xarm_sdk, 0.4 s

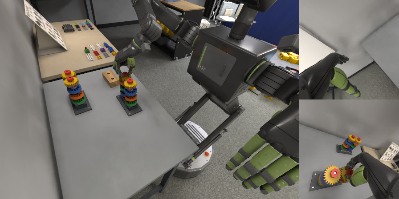R 455 -186 180, 0 1 -100, 86 -51 0, 13, tips 14 34 124, 23 57 124, 7 67 126, -10 40 63, -21 39 57. L 418 326 309, 0 0 -100, -100 0 0, 96, tips 15 12 123, 21 -106 124, 4 -106 125, -13 -107 122, -28 -104 102. Base. Camera 669 310 565, -42 -57 -71, -84 53 7
right.set_servo_cartesian([455.4, -186.4, 179.9, -179.8, -0.8, 59.0])
right.set_gripper_position(118)
right.move_thumb(14.1, 33.6, 123.6)
right.move_index(22.9, 57.2, 124.5)
right.move_middle(6.5, 66.7, 125.9)
right.move_ring(-9.8, 40.0, 62.9)
right.move_little(-21.0, 38.9, 56.7)
left.set_servo_cartesian([417.7, 326.2, 308.7, 179.8, -0.1, -90.0])
left.set_gripper_position(850)
left.move_thumb(15.1, 12.0, 123.1)
left.move_index(21.1, -105.6, 124.2)
left.move_middle(4.0, -106.2, 125.3)
left.move_ring(-12.5, -106.9, 121.5)
left.move_little(-28.1, -104.4, 102.2)
base.move(0.0, 0.0, 0.0)

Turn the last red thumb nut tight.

right.set_servo_cartesian([457.4, -189.9, 180.2, -179.6, -0.4, 9.0])
right.set_gripper_position(0)
right.move_thumb(15.9, 40.2, 121.9)
right.move_index(23.2, 56.7, 124.3)
right.move_middle(5.5, 57.2, 123.0)
right.move_ring(-9.8, 40.0, 58.9)
right.move_little(-20.6, 39.7, 52.7)
left.set_servo_cartesian([417.5, 326.6, 308.7, 179.8, -0.2, -90.0])
base.move(-0.1, -0.2, 0.0)
